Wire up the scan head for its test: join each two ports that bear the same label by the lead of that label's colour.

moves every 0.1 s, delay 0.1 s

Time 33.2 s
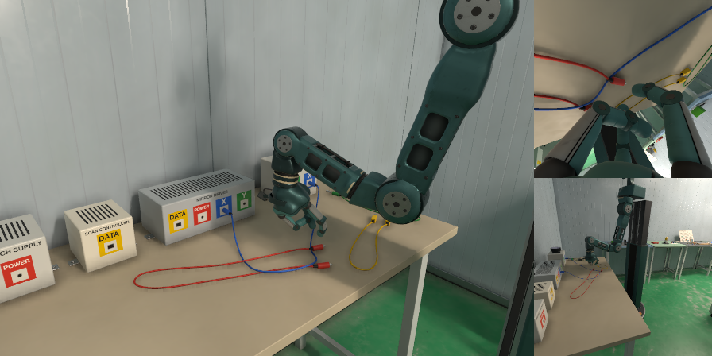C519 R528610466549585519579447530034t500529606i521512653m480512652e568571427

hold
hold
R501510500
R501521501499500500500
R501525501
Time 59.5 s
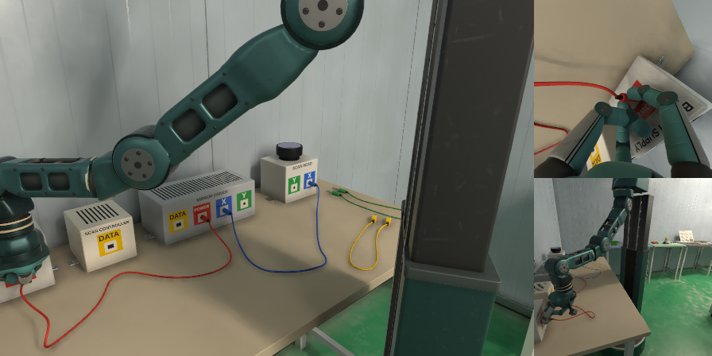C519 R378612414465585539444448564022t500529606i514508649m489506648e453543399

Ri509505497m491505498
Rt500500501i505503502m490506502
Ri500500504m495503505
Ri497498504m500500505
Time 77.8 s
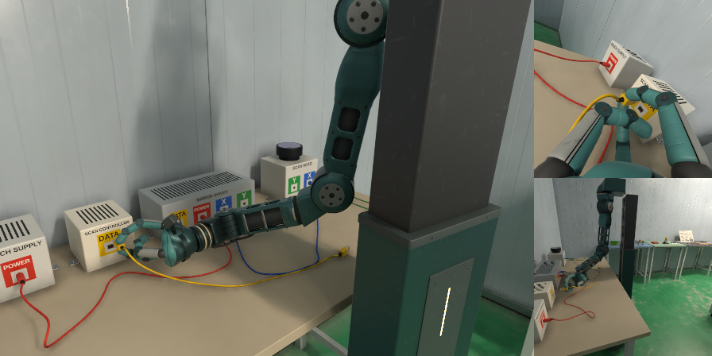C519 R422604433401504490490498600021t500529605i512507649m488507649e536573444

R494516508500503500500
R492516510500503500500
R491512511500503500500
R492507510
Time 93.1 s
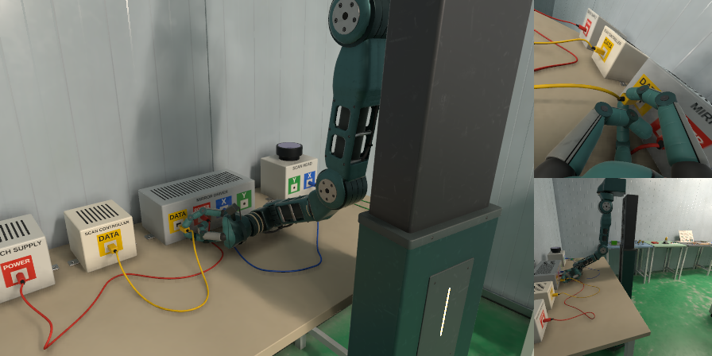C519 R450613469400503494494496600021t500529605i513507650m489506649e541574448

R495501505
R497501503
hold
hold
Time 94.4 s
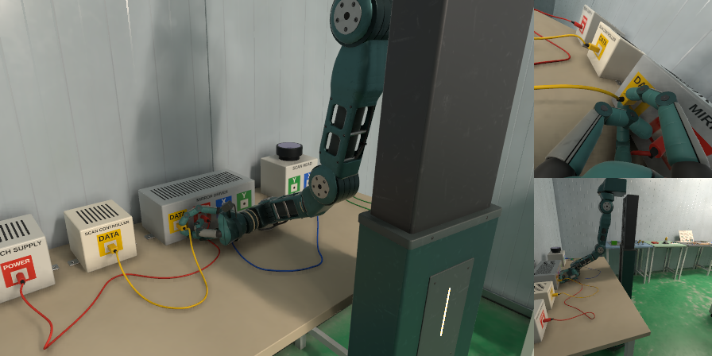C519 R447613472400504493493495600021t500529605i512507649m489506649e537573452

hold
hold
Rt500500501i509505498m494503499
Rm492505499
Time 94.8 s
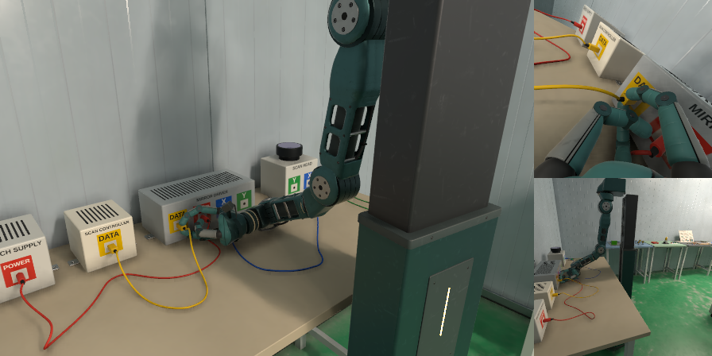C519 R447613472400504494493495600021t500529606i512507650m489506649e538573451

Rt500500499i509505498m491505498
Ri512507499m490506498
R501503501499500501500i506503501m491505499
Ri503501502m493504501
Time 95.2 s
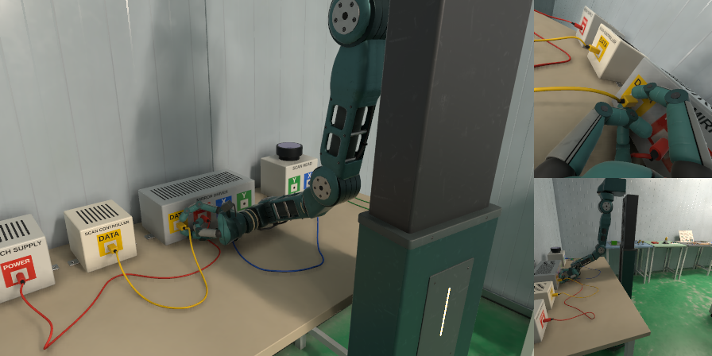C519 R446612472400503493493495600033t500529605i523513647m484509647e538573451

Ri499499502m495503503
Rt500500501m497502504
Rm499500504
Rt500500501m500500504
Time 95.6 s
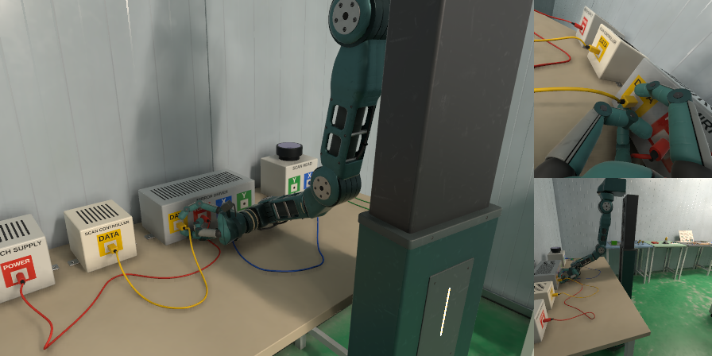C519 R447612472400504493493495600033t500529605i524514649m485509649e538573451

Rm501500503
Rm501499500
R503500500m501499497
R515497499i499500501m501500498
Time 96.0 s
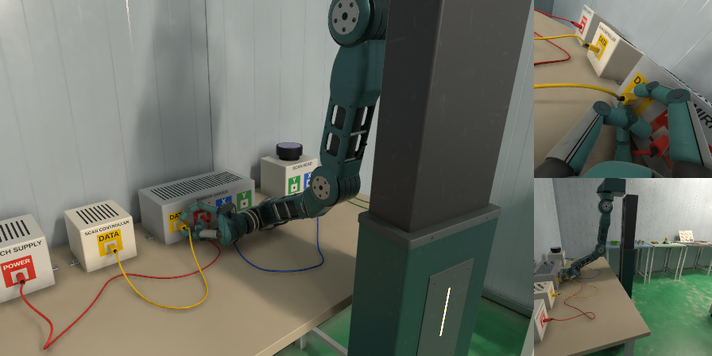C519 R447613472400503494493495600032t500529606i524514649m486508652e538573451

R529493497500500500500m500500498
R535485492503500497500
R534478486506500493500i499500501m501500500
R531475489509499489500i499499502m501500502
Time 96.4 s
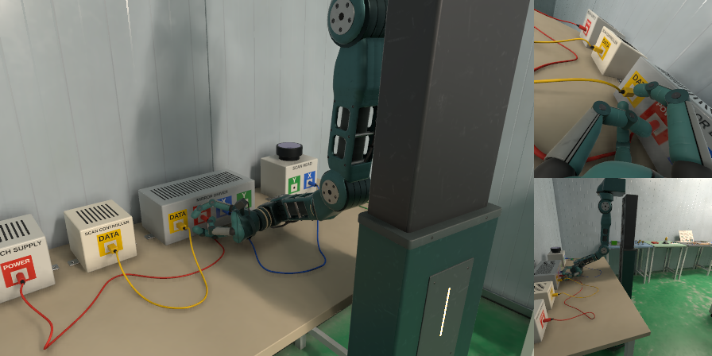C519 R457609471400506493493494600031t500529606i523513650m487507650e545574443

R528474506513499482500
R526475522518500477500m501500502
R523481530521504477500
R521488531523508479500
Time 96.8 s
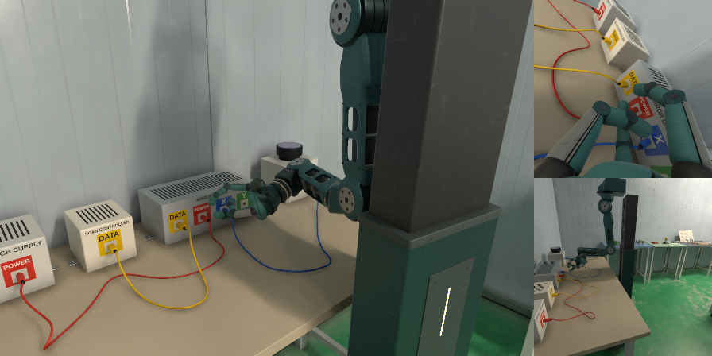C519 R471599472405532497488476596030t500529606i522513652m487507652e550573431

R522492528524509480500
R523495526525508481500
R524498527526506481500
R526499528526504480500
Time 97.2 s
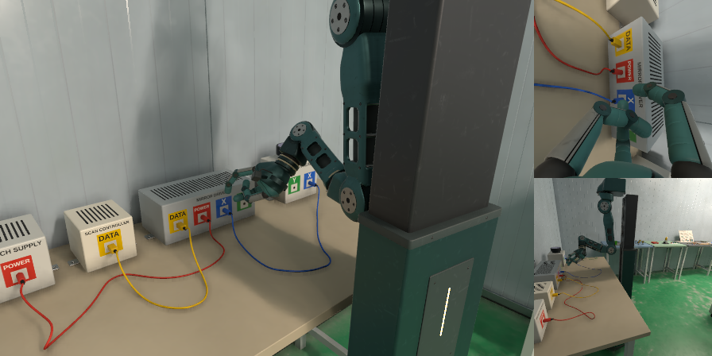C519 R481596486420556523488447584029t500529606i522513652m488507652e551573430

R528500530525502478500
R532501531523500477500
R536501533521499477500
R541500535518499479500
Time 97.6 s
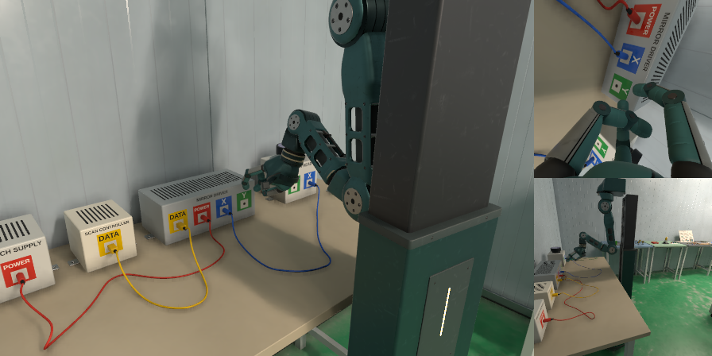C519 R496596501443564551466425557029t500529606i522513652m488507652e552573430

R544500538511499485500
R546501540506499491500
R547502540503499493500
R547501540502499494500
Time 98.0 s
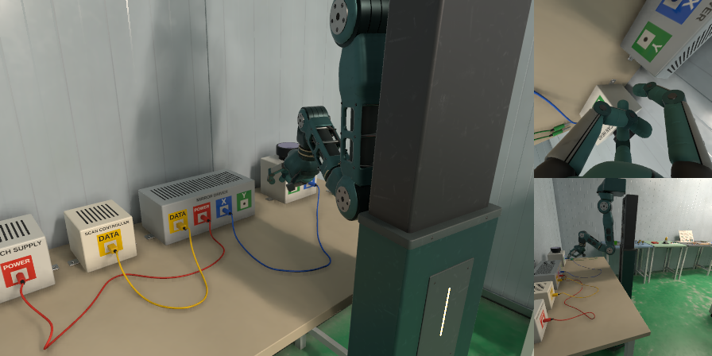C519 R516596518454566560450425544029t500529606i522513652m488507652e547574435

R547500540501499494500
R548501540500499495500
R548502540498498496500
R547505539496498496500
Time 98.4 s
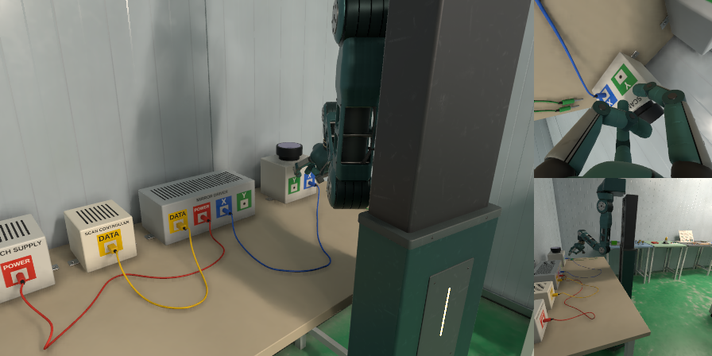C519 R536596536458568560443429542029t500529606i522513652m488507652e546573453

R546511538492499496500
R543518535488499497500
R535523529485500498500
R526523522485502499500
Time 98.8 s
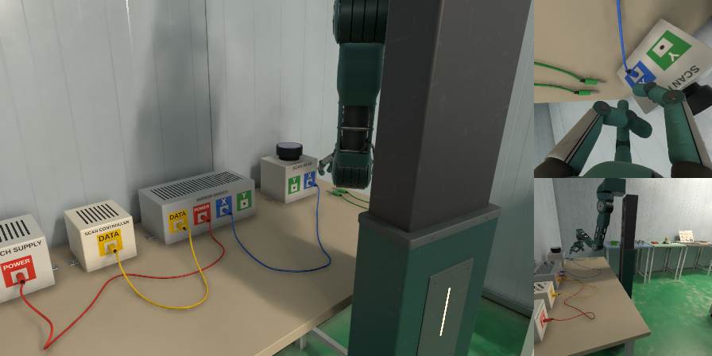C519 R554601550460576550439436548029t500529606i522513652m488507652e552569470

R517519514489502499500
R510514507494502499500
R505507502
hold
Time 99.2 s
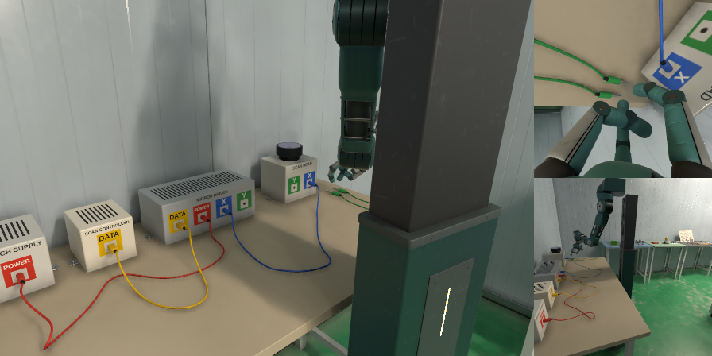C519 R562610557461584537440446559029t500529606i522513652m488507652e557563483

hold
hold
Ri498499500m492505500
hold
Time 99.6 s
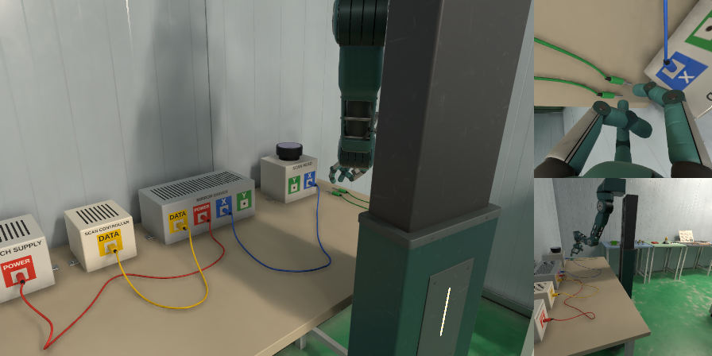C519 R563610557462584538440446559029t500529606i522513652m488507652e557563483

hold
hold
hold
hold
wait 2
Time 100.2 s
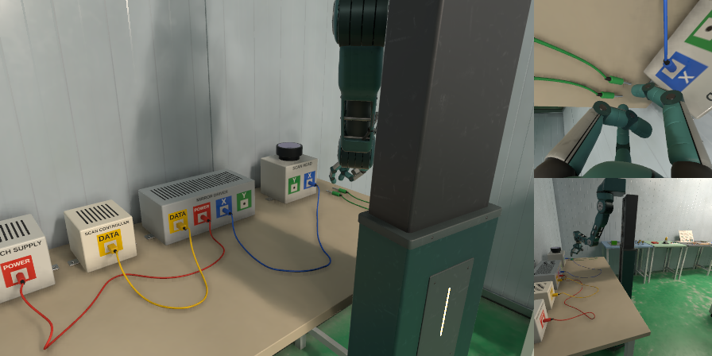C519 R563610557462584538440446559034t500529606i520512652m480512652e557563483

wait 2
R500511499
R500522498
R500525498
R501522499
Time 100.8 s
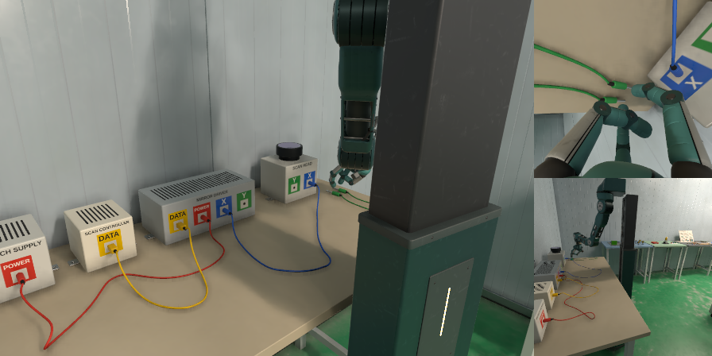C519 R563616556462584537440446559034t500529606i520512652m480512652e556564482

R501516499
R500509500
hold
hold
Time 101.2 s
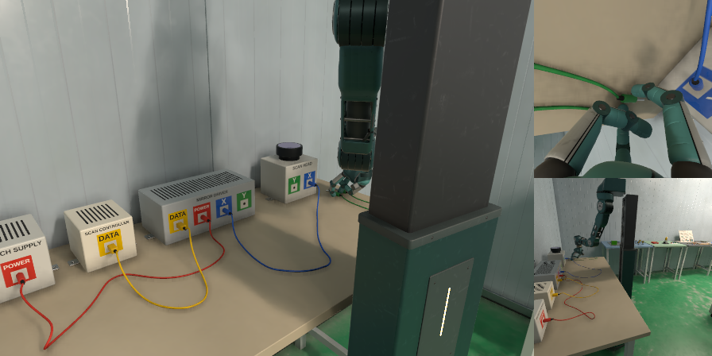C519 R563622556462584538440446559034t500529606i520512652m480512652e556564481

R500500500
hold
Ri490494500m509495500
Ri481489490m519489490
Ri480489489m520489489
